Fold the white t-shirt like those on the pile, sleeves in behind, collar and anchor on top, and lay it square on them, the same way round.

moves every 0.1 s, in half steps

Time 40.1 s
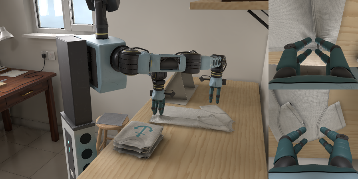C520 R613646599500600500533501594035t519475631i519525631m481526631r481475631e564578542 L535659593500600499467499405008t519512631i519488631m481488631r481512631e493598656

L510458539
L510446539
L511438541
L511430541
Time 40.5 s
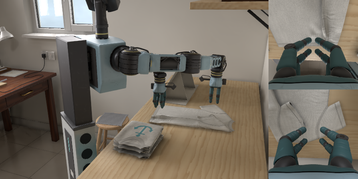C520 R613646599500600500533501594035t519475631i519525631m481526631r481475631e564578542 L537651599501600499467499406008t519512631i519488631m481488631r481512631e492593661

L511426541
L507446529
L502468516
hold
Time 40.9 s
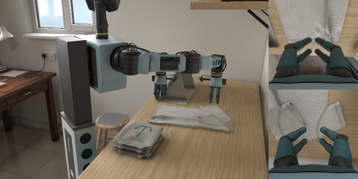C520 R613646600500600499533501594035t519475631i519525631m481526631r481475631e564578542 L538642604500600499467499406008t519512631i519488631m481488631r481512631e491589665

L498496501
hold
hold
hold
B501501500
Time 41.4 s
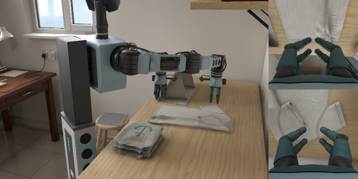C520 R613646600500600499533501594035t519475631i519525631m481526631r481475631e564578542 L538642604500600499467500406008t519512631i519488631m481488631r481512631e491589665

B507504500
B519511500
B531518500
B538523500
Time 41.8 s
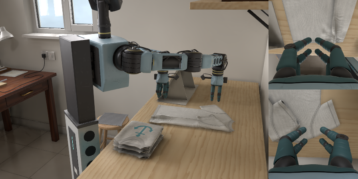C520 R618645608500600500533500594035t519475631i519525631m481526631r481475631e567578550 L543642612500600500467500406008t519512631i519488631m481488631r481512631e495589672

B539523500
B533519500
B521512500
B508505500
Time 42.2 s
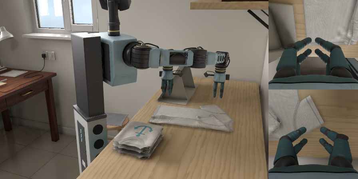C520 R625646622499600499533501594035t519475631i519525631m481526631r481475631e575578563 L550642626500600499467499406008t519512631i519488631m481488631r481512631e503589685

hold
hold
hold
hold
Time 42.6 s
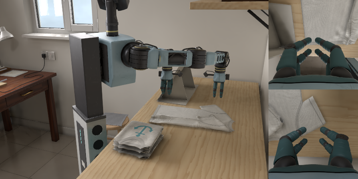C520 R624645620500600500533500594035t519475631i519525631m481526631r481475631e575578563 L549642624500600500467500406008t519512631i519488631m481488631r481512631e503589685

hold
hold
hold
hold
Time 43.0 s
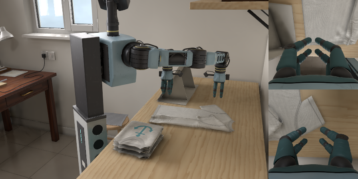C520 R625646620500600499533501594035t519475631i519525631m481526631r481475631e575578563 L550642625500600499467500406008t519512631i519488631m481488631r481512631e503589686

hold
hold
hold
hold
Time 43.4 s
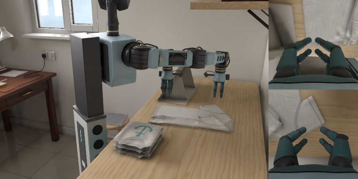C520 R625646621500600499533501594035t519475631i519525631m481526631r481475631e575578563 L550642625500600499467500406008t519512631i519488631m481488631r481512631e503589686

R493510503 L490514502t500509500i500491500m500492500r500508500
R489522506 L482530505t500512500i500488500m500489500r500511500
R488534509 L479544508t500510500
R488538509 L478548510
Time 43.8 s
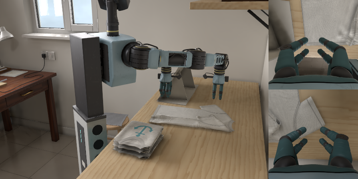C520 R624650621499600499533501594035t519475631i519525631m481526631r481475631e575580564 L548647626500600500467500405029t519523631i519478631m481479631r481522631e502590686

R488538507502500499500 L480548510m500497500
R489538504 L480548510
R491540504 L483550513
R493540503 L486550514
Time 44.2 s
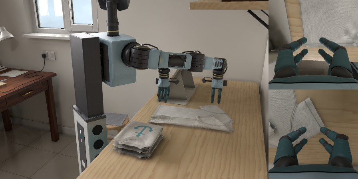C520 R623656622500600500533500594035t519475631i519525631m481526631r481475631e574583565 L545655627500600500467500406031t519523631i519476631m481477631r481523631e499594688

R494540502 L490548519
R494536502499500498500 L492544518
R496532500 L494536513
R496524500 L497528508
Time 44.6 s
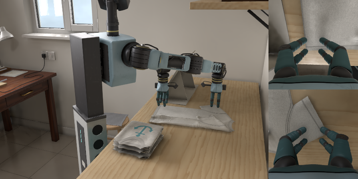C520 R622663623500600500533500594035t519475631i519525631m481526631r481475631e572587568 L544662630500600499467500406031t519523631i519476631m481477631r481523631e497597689

R497518499 L499520503
R497512499 L498514501
hold
hold
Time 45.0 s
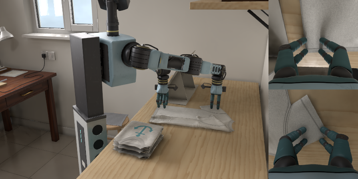C520 R623665623500600500533500594035t519475631i519525631m481526631r481475631e571588569 L544665630500600499467500406031t519523631i519476631m481477631r481523631e496598689

L498500501
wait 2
R496500500
L497502499
R496502500
R497504497 L498504501
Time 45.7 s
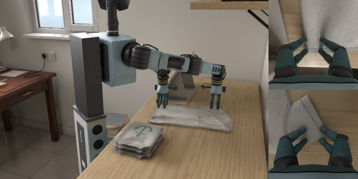C520 R622665623500600500533500594035t519475631i519525631m481526631r481475631e571588570 L544665630500600499467500406031t519523631i519476631m481477631r481523631e496598689

R497504497 L498504501
R497504497 L498506501
hold
R497504499 Lr500501500
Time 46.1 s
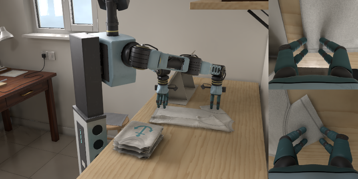C520 R622665623500600500533500594034t519475631i519525631m481526631r481475631e571589570 L544666630500600499467499406031t519523631i519476631m481477631r481523631e496598689

hold
L498502501
hold
hold
R495504498t500505500i500496500m500495500r500505500 L497504499t500495500i500504500m500505500r500496500
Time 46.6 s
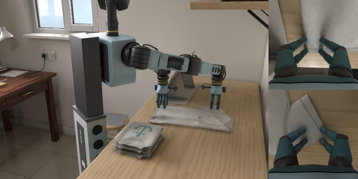C520 R622666623500600500533500594034t519475631i519525631m481525631r481475631e571589571 L544666630500600499467499406031t519523631i519476631m481477631r481523631e496598689

R493504494 L497504497
R495504491t500505500i500496500m500495500 L496502495i500504500m500505500
R496504491t500505500i500496500m500495500r500504500 L498504494t500495500i500504500m500505500r500496500
R495504491t500505500i500496500m500495500r500504500 L498504494i500504500m500505500r500496500
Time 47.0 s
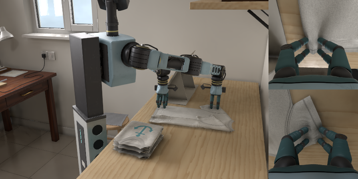C520 R622666622500600500533500594024t519481631i519521631m481520631r481480631e571589569 L544666629500600499467499406021t519518631i519481631m481483631r481519630e496598689

R495504491t500505500i500496500m500495500r500504500 L498504494t500496500i500504500m500505500
R495504491t500505500i500496500m500495500r500504500 L496504495t500496500i500504500m500505500r500497501
R496504491t500504500i500496500m500495500r500504500 L496504495t500496500i500504500m500505500r500497501
R496504491t500504500m500495500r500504500 L495504493t500496501i500504501m500505500r500497501
